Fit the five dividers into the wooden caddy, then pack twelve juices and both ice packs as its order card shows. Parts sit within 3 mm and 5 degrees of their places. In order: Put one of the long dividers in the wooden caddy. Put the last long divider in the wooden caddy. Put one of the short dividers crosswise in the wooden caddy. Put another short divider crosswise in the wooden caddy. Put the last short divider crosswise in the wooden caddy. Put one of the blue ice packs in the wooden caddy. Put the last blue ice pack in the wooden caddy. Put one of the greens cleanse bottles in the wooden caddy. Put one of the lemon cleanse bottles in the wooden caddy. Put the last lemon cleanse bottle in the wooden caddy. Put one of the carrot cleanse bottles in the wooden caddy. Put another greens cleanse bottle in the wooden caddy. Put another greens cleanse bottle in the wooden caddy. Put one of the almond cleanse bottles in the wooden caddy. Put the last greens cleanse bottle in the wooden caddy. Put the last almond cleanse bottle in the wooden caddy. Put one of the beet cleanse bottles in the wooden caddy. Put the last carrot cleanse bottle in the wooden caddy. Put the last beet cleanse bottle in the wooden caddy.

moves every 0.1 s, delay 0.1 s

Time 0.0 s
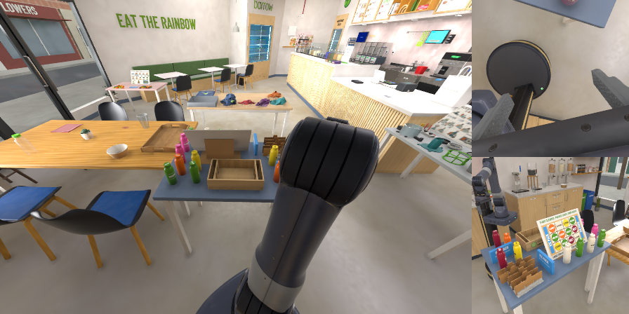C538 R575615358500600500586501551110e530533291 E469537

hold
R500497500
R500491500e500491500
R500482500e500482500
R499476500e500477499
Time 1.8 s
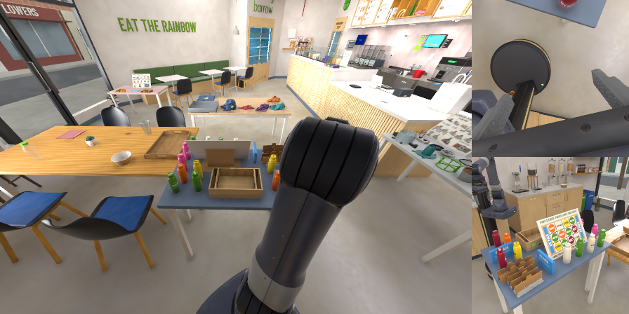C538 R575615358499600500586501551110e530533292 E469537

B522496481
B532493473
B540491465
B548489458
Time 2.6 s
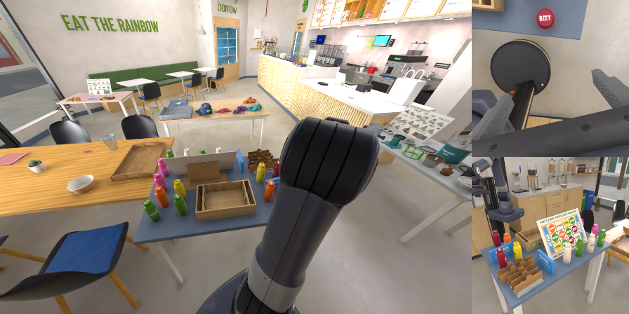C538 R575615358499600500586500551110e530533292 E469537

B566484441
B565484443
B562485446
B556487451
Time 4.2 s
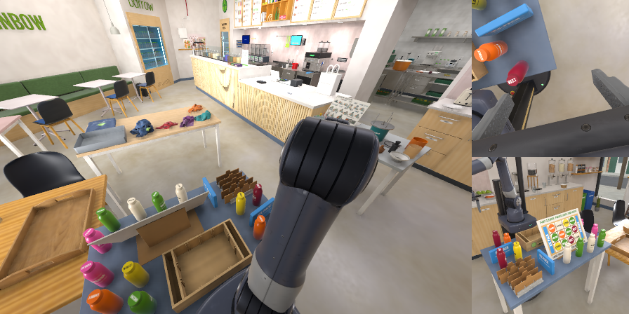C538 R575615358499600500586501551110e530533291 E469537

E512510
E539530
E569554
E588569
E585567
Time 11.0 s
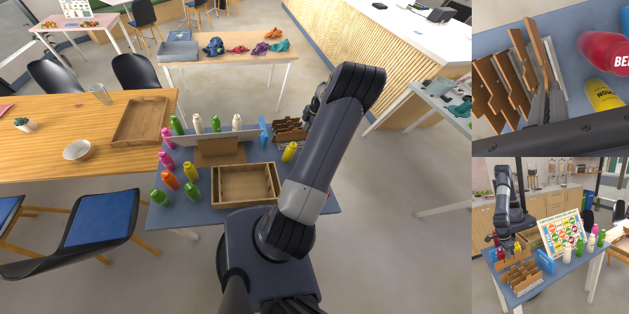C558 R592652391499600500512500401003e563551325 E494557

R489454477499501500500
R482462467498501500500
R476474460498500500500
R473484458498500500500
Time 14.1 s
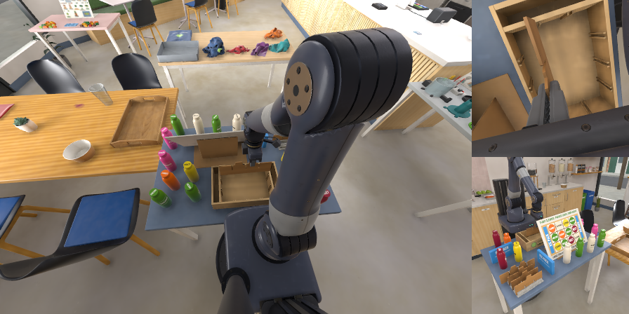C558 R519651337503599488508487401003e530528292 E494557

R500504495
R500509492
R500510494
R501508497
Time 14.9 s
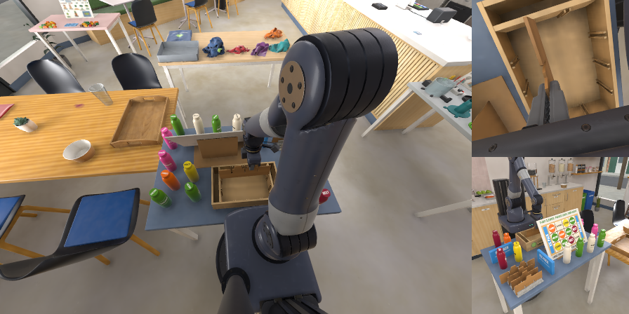C558 R519656335503599487508487401003e529529295 E494557

R502505504
R501503507
hold
R501502501502500500500
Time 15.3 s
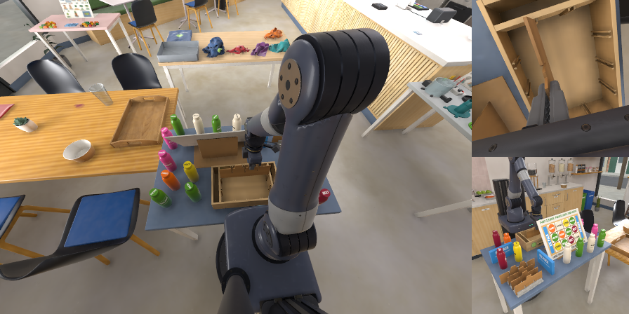C558 R519657336501599486507486401003e530530298 E494557

R501502498505500501500
R501502496506500501500
R501501497505500500500
R500500498
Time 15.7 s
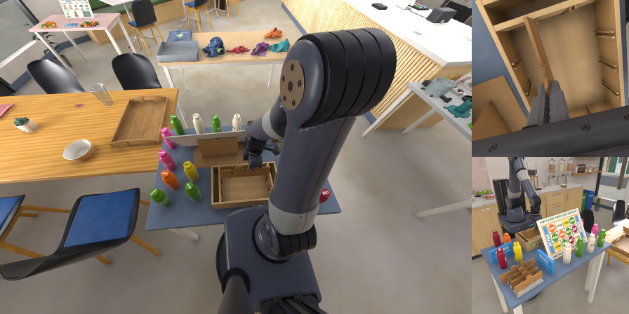C558 R519658335500600492507492401003e530529296 E494557

R500499499500500500500
hold
R501500499
R501504498503500500500
R501509497506500501500
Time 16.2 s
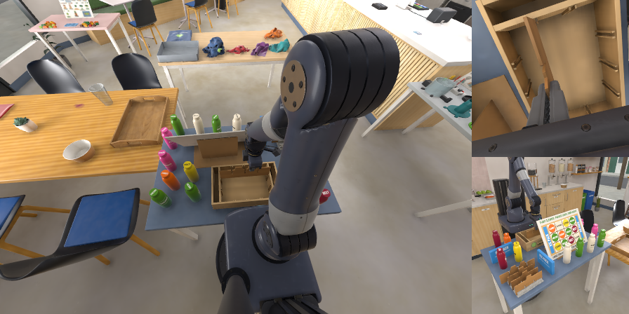C558 R519658335500600493507493401003e530529295 E494557

R500517497505500501500
R501525498503500500500
R501527499
R500523499
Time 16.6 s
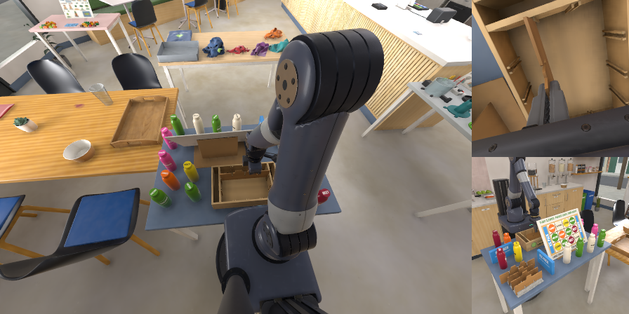C558 R519666334500600499508499400003e528531300 E494557

R500515499
R501509499500500500521
R501504499
hold
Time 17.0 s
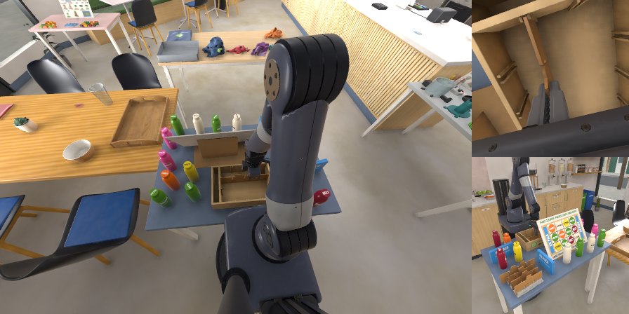C558 R519673334500600500508500400005e526535308 E494557

hold
hold
hold
hold
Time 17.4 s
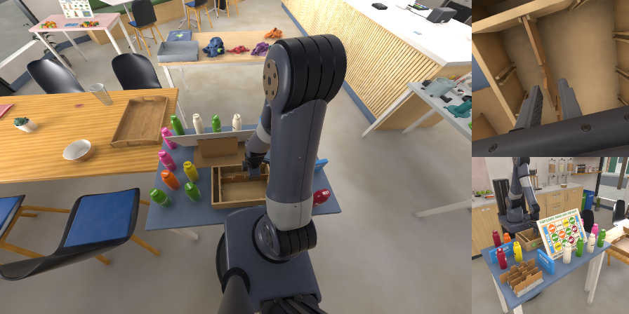C558 R519674334500600500508500400024e526535309 E494557

hold
R501488500
R502475501
R509461503
R518455506
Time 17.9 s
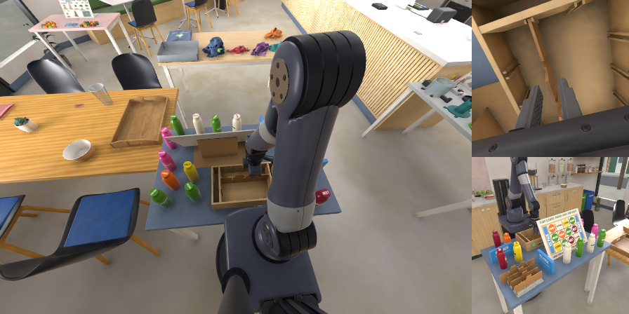C558 R520667334500600500508500400024e528532303 E494557

R531459511
R541470515500499500500
R546481520
R547489522
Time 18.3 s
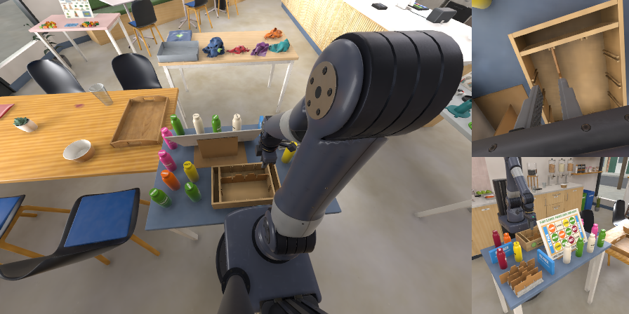C558 R534651339499600500508500400024e535526287 E494557

R547495525
R547499527500499499500
R544501529
R542501532
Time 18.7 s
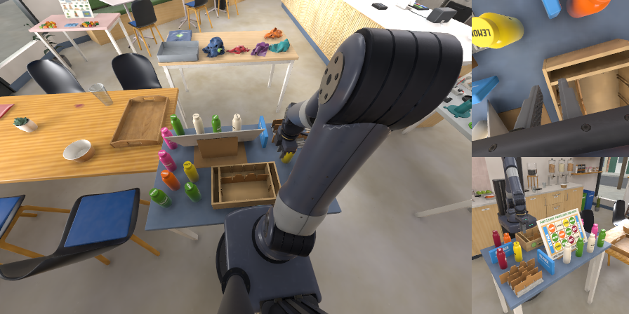C558 R556648352499600500509500400024e543529295 E494557

R539501533500499499500
R538501535
R535501537500499500500
R533501539
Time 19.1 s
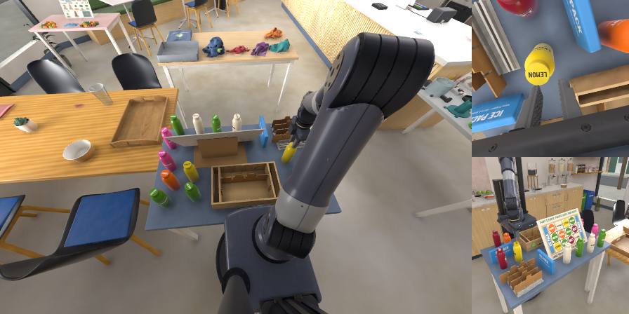C558 R570649365499600500510500401024e549533304 E494557

R531501541
R529501542500499499500
R527502545
R525505545
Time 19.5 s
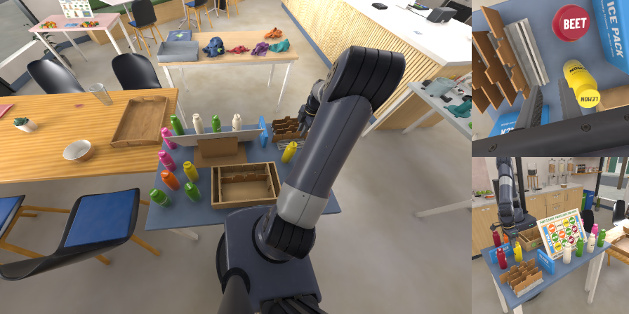C558 R584649386499600499512499401024e559545321 E494557

R521515543
R517525538
R510527524
R504523510
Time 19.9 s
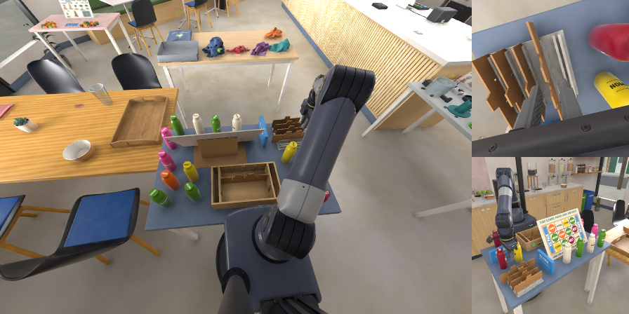C558 R591658402499600499512499401024e564560333 E494557

R500512502
hold
hold
hold
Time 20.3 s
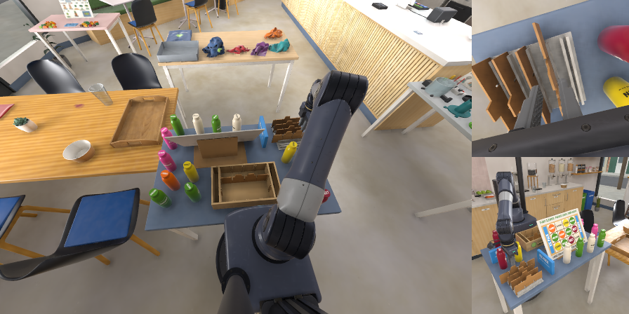C558 R592661403499600499512499401024e565562335 E494557

hold
hold
R500499498
R499499498
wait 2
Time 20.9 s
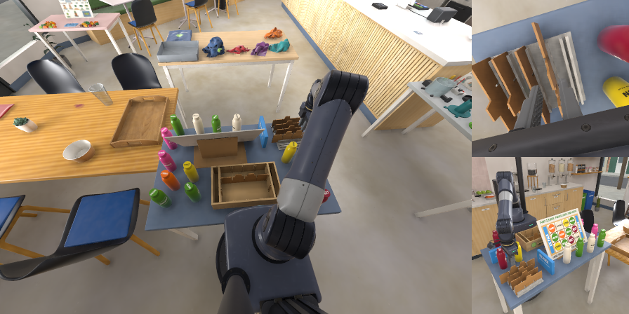C558 R591661402499600499512499401024e564562334 E494557

hold
R499510498
R498520497
R498525498
R499522499
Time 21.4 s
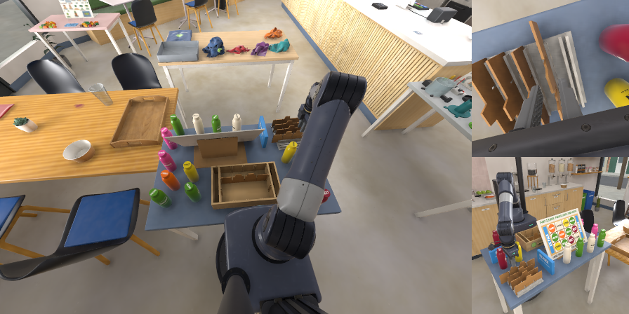C558 R591666402499600499511499401024e565563336 E494557

R500517499
R500510499
R500504499
hold
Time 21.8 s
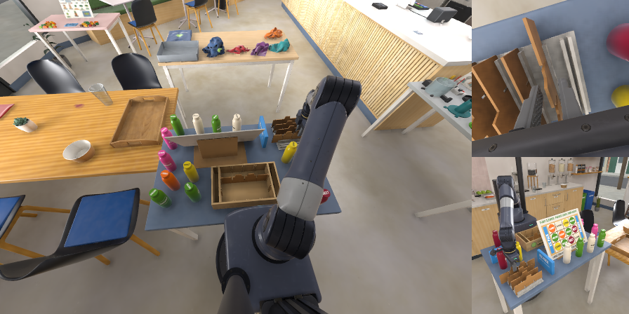C558 R591674402499600499511499401024e566567338 E494557

hold
R500499499500500500476
hold
hold
hold
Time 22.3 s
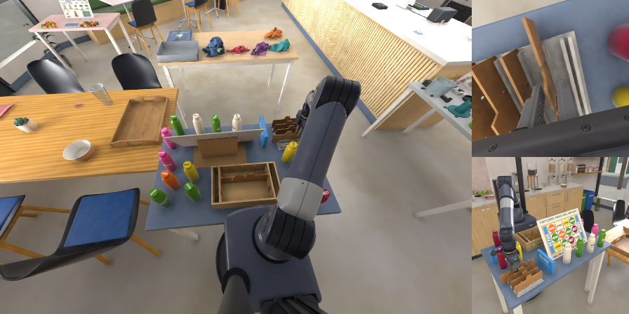C558 R591674402499600499511499401015e566567338 E494557

hold
hold
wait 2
R499488499
R499475498
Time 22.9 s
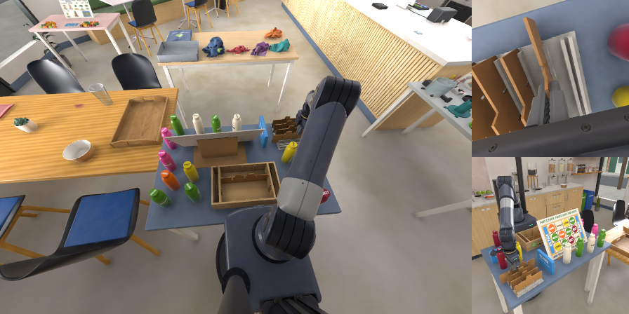C558 R591674402499600499512499401003e565566337 E494557

R497460496
R495451493
R491447489
R488447486499500500500
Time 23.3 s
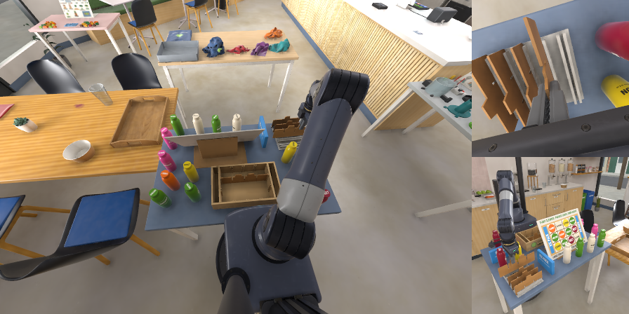C558 R590659401500600500512500401003e563559332 E494557

R485449482
R483452480499500500500
R481453477498500500500
R480455475
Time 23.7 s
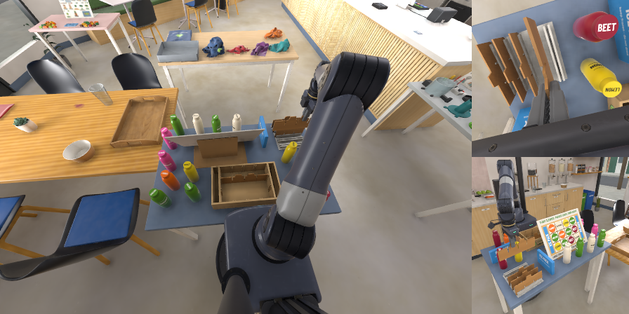C558 R583634393500600499512499401003e555543318 E494557

R479455474499501500500
R478456474499501500500
R478456474498501500500
R477457473
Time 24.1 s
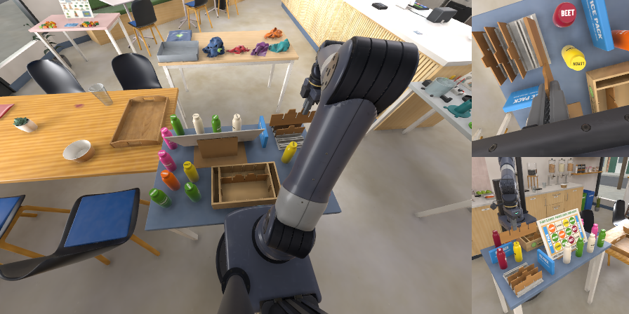C558 R574617383500600497511497401003e550535308 E494557

R475462470498500500500
R472469467498500499500
R469484463498501499500
R467500461498501500500
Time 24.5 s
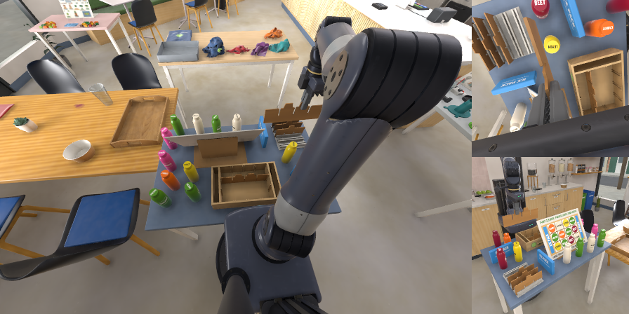C558 R564601370501600495510495401003e543528293 E494557

R467515462
R469526464498500500500
R472532466498501500500
R472534467
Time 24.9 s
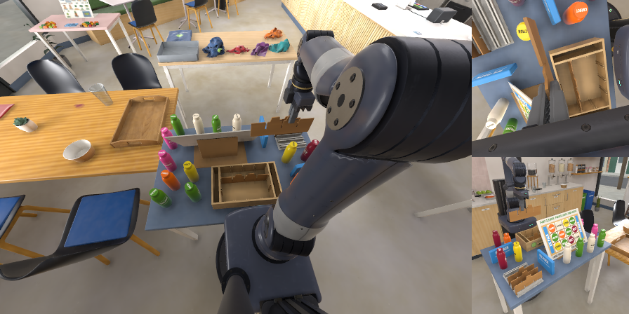C558 R550606354502600493509492401003e538525278 E494557

R473534468499500500500
R473534468498500500500
R472534467
R472534467499501501500
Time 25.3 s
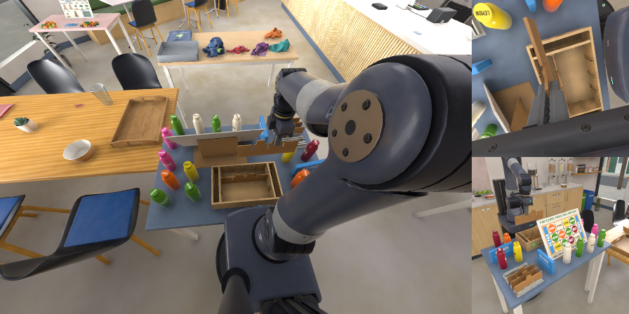C558 R538622340503599490508490401003e536524271 E494557

R473534468499501500500
R474535469498501500500
R478538474
R483541479
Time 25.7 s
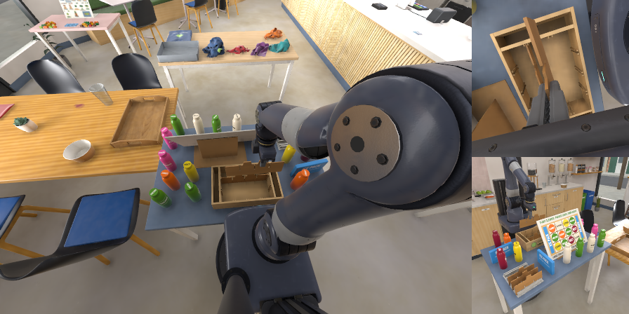C558 R525639324503599488507488401003e535524272 E494557

R490534487
R495524494
R499512498
hold
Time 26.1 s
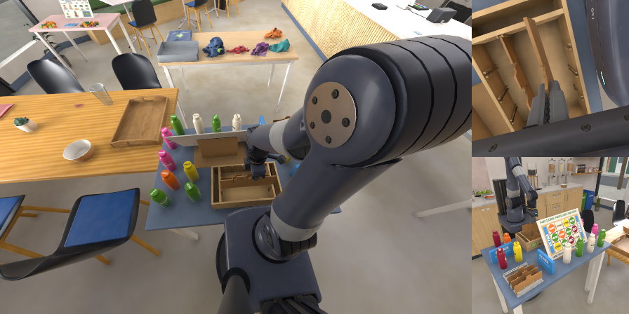C558 R521653320503599488507487401003e532525281 E494557

hold
hold
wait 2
R501500501
hold
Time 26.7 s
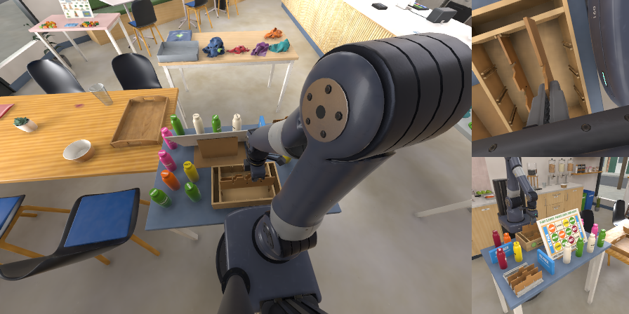C558 R521653320503599488507488401003e532525281 E494557

R501500501
hold
hold
hold
R500505499
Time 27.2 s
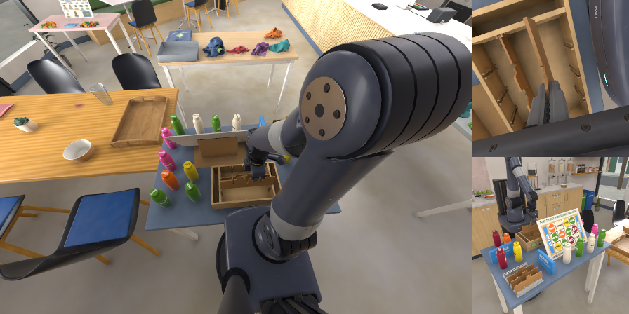C558 R521653320503599488507488401003e532525281 E494557

R499509499
R498507500
R498503500
R499503500500499502500
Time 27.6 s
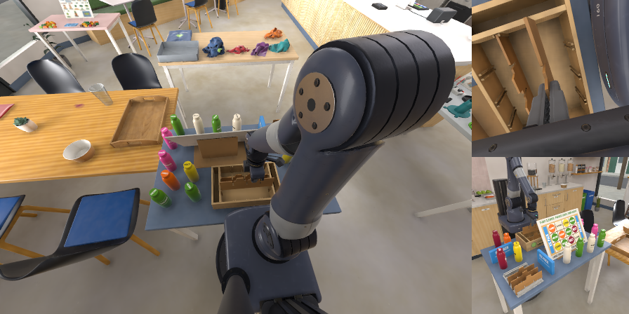C558 R520656320503599488507488401003e531526285 E494557

R501506500
R502505503500500502500
R501503506
R501503505
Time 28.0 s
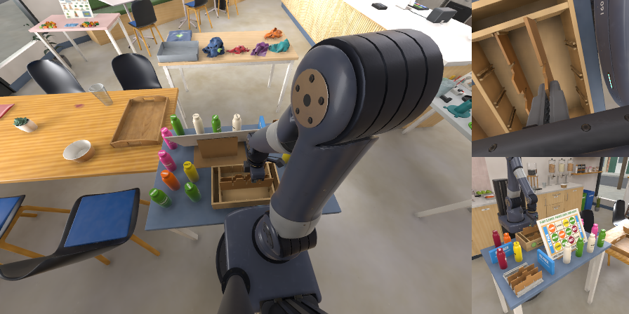C558 R520657321501599488508488401003e531526287 E494557

R501502502
R501502498504500501500
R501502496507500501500
hold
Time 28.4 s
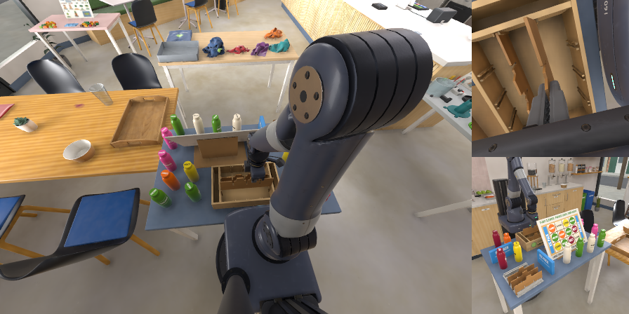C558 R521658321500600490508490401003e531526286 E494557

R500500499
hold
hold
R501504498503500500500
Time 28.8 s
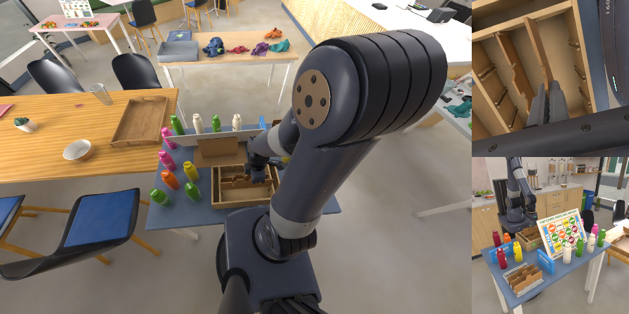C558 R521659320500600493508493401003e531526286 E494557

R501509496506500500500
R501517496505500500500
R501524498503500500500
R500526499
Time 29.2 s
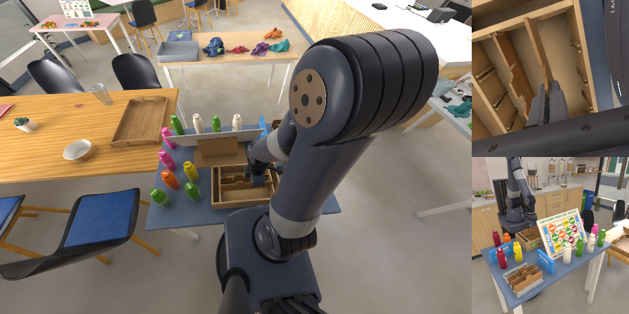C558 R521663319500600499508499400003e530527289 E494557

R500523499
R500516500
R501510500500500501521
hold
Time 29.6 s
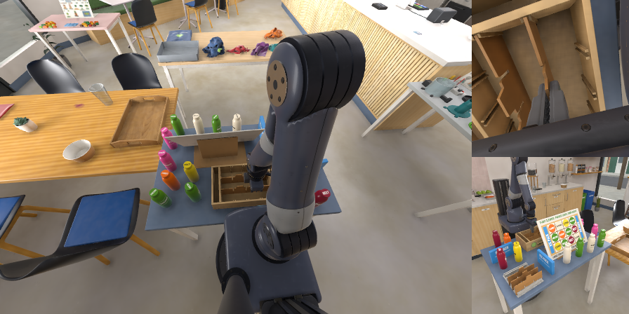C558 R521673319500600500508500400003e526532303 E494557

hold
hold
hold
hold
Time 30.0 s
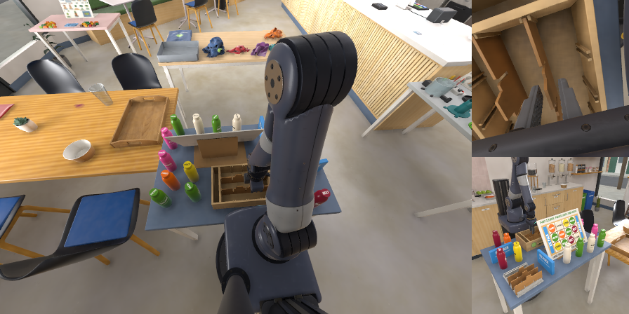C558 R521674319499600500508500400024e526533304 E494557

hold
hold
R500489500
R500475500
R502460501
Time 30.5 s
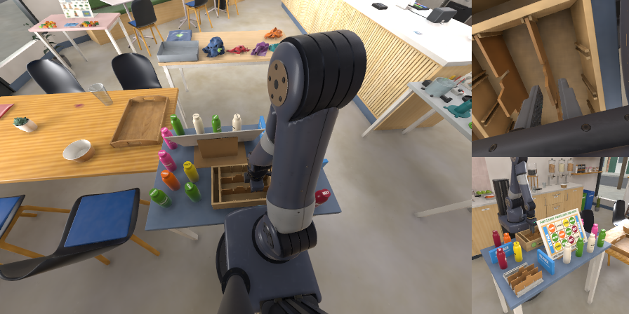C558 R521671319499600499508499400024e527531301 E494557

R504451504
R510451513
R516457524
R523469535
